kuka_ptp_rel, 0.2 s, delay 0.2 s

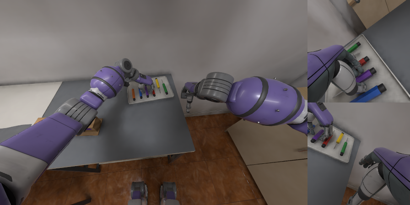R joints 77 55 -69 130 -147 82 -109, 457 -158 915, 0 0 -100, 100 0 0, 96, tips 15 -12 123, 21 106 124, 4 106 125, -13 107 122. L joints 74 14 -40 57 67 -70 -60, 597 46 822, 5 1 -100, -21 98 0, 24, tips 15 -27 124, 24 -67 125, 6 -66 126, -10 -40 66. Torso joints 445. Base. Head 0 54. Camera 153 0 1319, 58 0 -81, 0 -100 0

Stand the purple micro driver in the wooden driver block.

L: GRIP(22.9)
L: SET_thumb({thumb_x -0.1, thumb_y -1.1, thumb_z 0.0})
L: SET_index({index_x 0.0, index_y 2.1, index_z 0.0})
L: SET_middle({middle_x 0.0, middle_y 2.3, middle_z 0.0})
